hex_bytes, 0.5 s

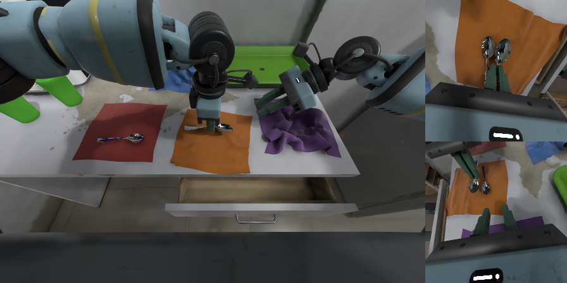R 137 312 316, -77 64 -2, -1 1 100, 28. L -5 329 263, 0 100 0, -7 0 -100, 4. Base. Head 0 57. Camera 495, 0 84 54, 100 0 0

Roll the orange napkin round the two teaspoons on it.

800800800800800800BFB7CD6D282480C7E96CBFFF800800800800800
